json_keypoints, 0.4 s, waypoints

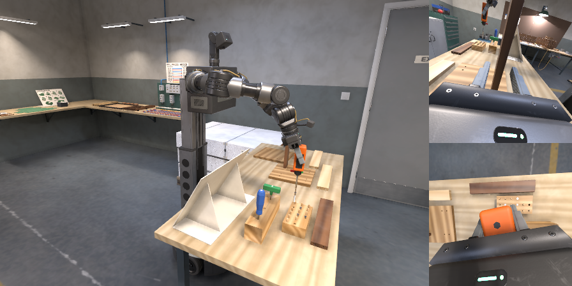R 677 -388 279, 43 8 -90, 18 -98 0, 42. L 525 169 150, -1 -100 0, -100 1 0, 44. Base. Camera 791 -1372 636, -45 84 -30, 88 47 1
{"right": {"points": [625.9, -397.3, 387.0, 671.5, -357.4, 278.9, 682.7, -418.1, 278.9]}, "left": {"points": [526.1, 288.9, 150.1, 492.7, 169.2, 149.9, 557.1, 168.6, 149.8]}, "base": [0.0, 0.0, 0.000]}

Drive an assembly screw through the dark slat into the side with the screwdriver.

{"right": {"points": [625.5, -397.6, 388.0, 672.0, -362.6, 279.9, 681.5, -413.5, 279.9]}, "left": {"points": [525.0, 204.2, 150.9, 491.7, 84.5, 150.5, 556.0, 83.9, 150.5]}}
